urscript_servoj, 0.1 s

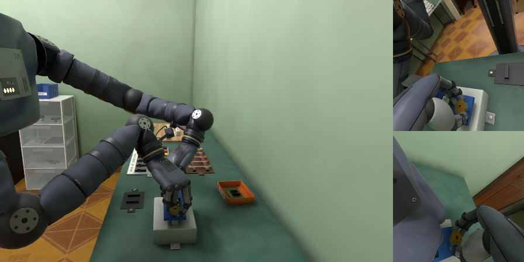R joints 29 4 -48 99 -14 -109 74, 509 -47 88, 0 0 -100, 82 -57 0, 18, tips 14 30 124, 23 64 125, 6 63 125, -10 43 56, -22 42 51. L joints 60 23 -69 70 99 -88 -92, 501 73 88, 0 0 -100, 68 73 0, 19, tips 15 -30 123, 24 -64 125, 6 -64 125, -10 -43 56, -22 -42 51. Torso joints 754. Base. Camera 519 -660 446, 6 97 -24, 100 -5 4
servoj([0.5003, 0.0619, -0.8379, 1.7280, -0.2455, -1.9057, 1.2975]) # right
rq_move(206) # right
set_thumb([0.014, 0.030, 0.124]) # right
set_index([0.023, 0.064, 0.125]) # right
set_middle([0.006, 0.063, 0.125]) # right
set_ring([-0.010, 0.043, 0.056]) # right
set_little([-0.022, 0.042, 0.051]) # right
servoj([1.0453, 0.3987, -1.2064, 1.2208, 1.7224, -1.5416, -1.6033]) # left
rq_move(205) # left
set_thumb([0.015, -0.030, 0.123]) # left
set_index([0.024, -0.064, 0.125]) # left
set_middle([0.006, -0.064, 0.125]) # left
set_ring([-0.010, -0.043, 0.056]) # left
set_little([-0.022, -0.042, 0.051]) # left
set_torso([0.754])
set_base([0.000, 0.000, 0.0000])

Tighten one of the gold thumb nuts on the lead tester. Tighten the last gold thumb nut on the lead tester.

servoj([0.5082, 0.0730, -0.8518, 1.7297, -0.2263, -1.8980, 1.3004]) # right
rq_move(244) # right
set_thumb([0.016, 0.039, 0.122]) # right
set_index([0.023, 0.059, 0.124]) # right
set_middle([0.006, 0.059, 0.124]) # right
set_ring([-0.011, 0.042, 0.056]) # right
set_little([-0.021, 0.042, 0.051]) # right
servoj([1.0411, 0.4031, -1.2037, 1.2254, 1.7207, -1.5316, -1.5902]) # left
rq_move(242) # left
set_thumb([0.015, -0.036, 0.121]) # left
set_index([0.023, -0.061, 0.124]) # left
set_middle([0.006, -0.061, 0.124]) # left
set_ring([-0.010, -0.044, 0.055]) # left
set_little([-0.022, -0.042, 0.050]) # left
set_base([0.000, 0.000, -0.0002])
